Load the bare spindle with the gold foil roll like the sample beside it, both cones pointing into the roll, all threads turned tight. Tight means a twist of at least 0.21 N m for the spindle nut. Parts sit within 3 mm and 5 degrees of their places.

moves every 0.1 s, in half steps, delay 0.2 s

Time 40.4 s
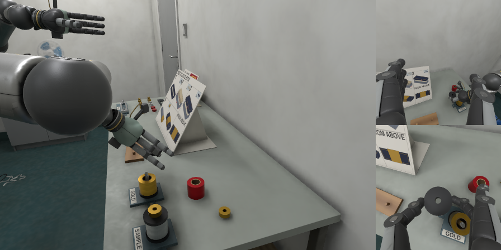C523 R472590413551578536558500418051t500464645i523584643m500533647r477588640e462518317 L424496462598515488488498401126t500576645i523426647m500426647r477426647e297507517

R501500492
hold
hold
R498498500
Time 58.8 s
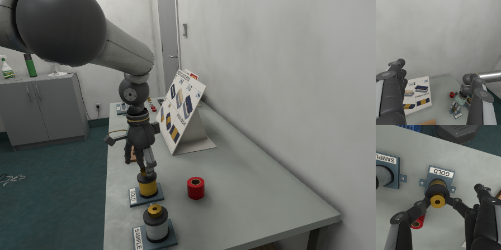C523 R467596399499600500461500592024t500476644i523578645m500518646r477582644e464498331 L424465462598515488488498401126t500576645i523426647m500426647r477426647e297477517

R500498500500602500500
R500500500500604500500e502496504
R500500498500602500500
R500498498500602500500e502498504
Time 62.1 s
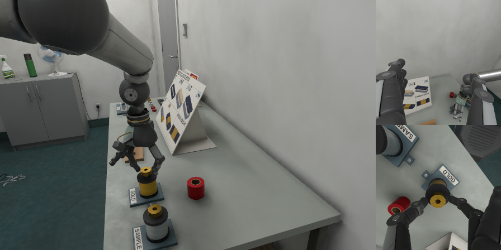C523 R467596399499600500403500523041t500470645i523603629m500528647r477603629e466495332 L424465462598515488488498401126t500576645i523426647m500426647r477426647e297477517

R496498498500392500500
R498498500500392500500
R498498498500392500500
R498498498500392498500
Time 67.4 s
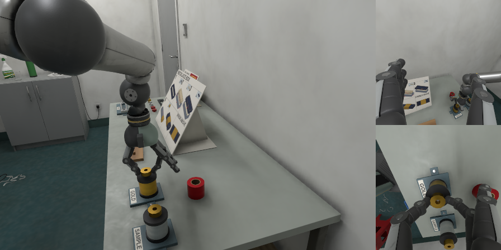C523 R468596399500600500599500515028t500475645i523585642m500521647r477588640e464501330 L424465462598515488488498401126t500576645i523426647m500426647r477426647e297477517

Rt500492500i500508495m500508500r500507495
Ri500512491r500510492
Rt500497500i500509493r500509493
R498498500500494500500m500502500r500506495
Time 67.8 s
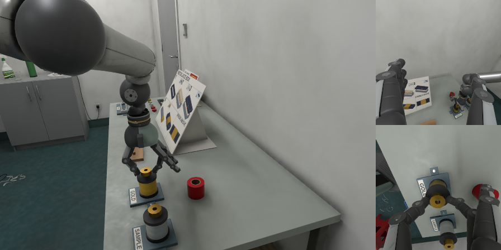C523 R468596399500600500599500516041t500469645i523592638m500528647r477592638e464501330 L424465462598515488488498401126t500576645i523426647m500426647r477426647e297477517

R498498500500454500500i500510492r500505496
R496498502500412498500t500501500i500511491e504490504
R496498502500394498500r500510491
R498498500500392500500i500504496r500509492
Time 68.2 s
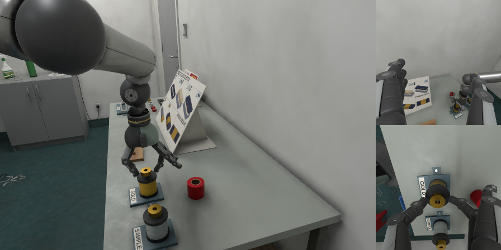C523 R467596399500600500588500548042t500469645i523598633m500529647r477594636e464500331 L424465462598515488488498401126t500576645i523426647m500426647r477426647e297477517

R498500500500392500500
R498498500500390500500r500506494e505486509
R498498500500392500500i500501499r500504496
R498498500500390498500
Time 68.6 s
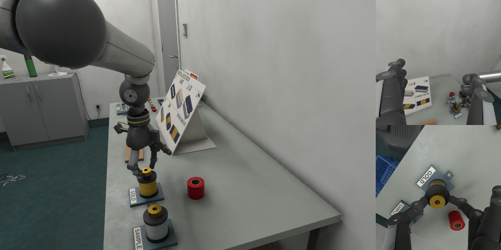C523 R467597399500600500525500597042t500469645i523602630m500529647r477599632e465498331 L424465462598515488488498401126t500576645i523426647m500426647r477426647e297477517

R496498498500390498500
R496496500500392500500
R496498498498390500500
R498498500500388498500r500504496
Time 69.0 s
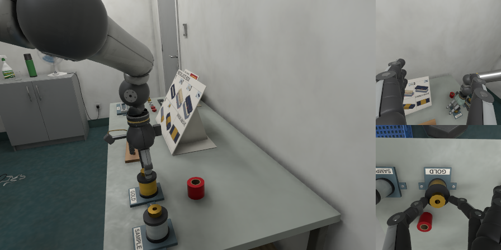C523 R467596399500600500446499584042t500469645i523603629m500529647r477599633e465496331 L424465462598515488488498401126t500576645i523426647m500426647r477426647e297477517

R498498500500390498500e505486511
R498498498500392500500
R498498498500390500500
R498498498500388498500r500504496
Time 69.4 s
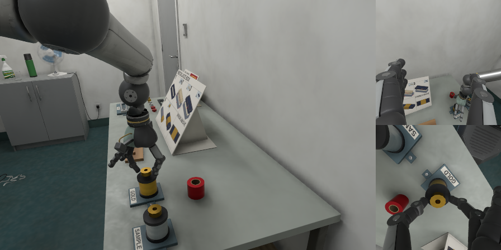C523 R467596399500600500401500517042t500469645i523603629m500529647r477598633e466494332 L424465462598515488488498401126t500576645i523426647m500426647r477426647e297477517

R498498500500392498500
R498498498498392500500
R498498498498392500500e503490508
R498498500500392498500r500504496
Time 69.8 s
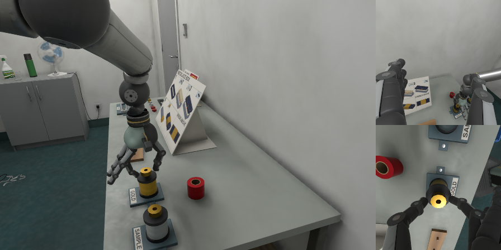C523 R467596399500600500422499437042t500469645i523603629m500529647r477598633e466493333 L424465462598515488488498401126t500576645i523426647m500426647r477426647e297477517

R498498500500392498500
R498498500500390500500e503490508
R498498500500392500500r500506494
R498498500500392498500
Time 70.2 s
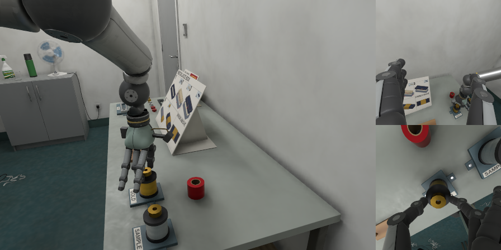C523 R467596399500600500494500400042t500469645i523603629m500529647r477598633e466490334 L424465462598515488488498401126t500576645i523426647m500426647r477426647e297477517

R498498500500390500500e503486508
R498498500500390500500t500502500m500498500r500504496
R500498502500390498500t500506500m500495500
R498498500500400498500t500509500m500491500
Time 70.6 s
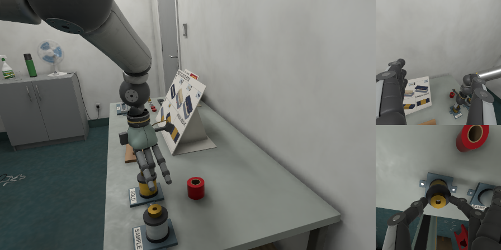C523 R467596399500600500569500428041t500470645i523603629m500528647r477599632e467488335 L424465462598515488488498401126t500576645i523426647m500426647r477426647e297477517

R498498498500438500500t500511500m500489500
Rt500502499m500498499
Rt500506498i500498502m500491497r500503498
Rt500512495i500494505m500483493r500499500
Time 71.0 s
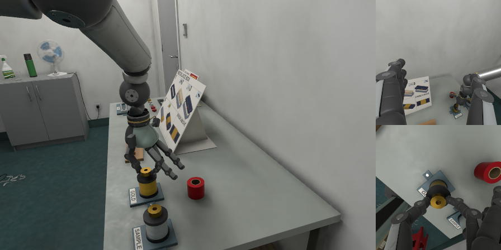C523 R467596399500600500595500469028t500476646i523603629m500522647r477598633e467487335 L424465462598515488488498401126t500576645i523426647m500426647r477426647e297477517

Rt500516494m500478491r500496503
Ri500494505m500479492r500494505
R498496498500524500500t500516495i500494505m500479492r500494505
R498496498500568500500i500493505r500493505
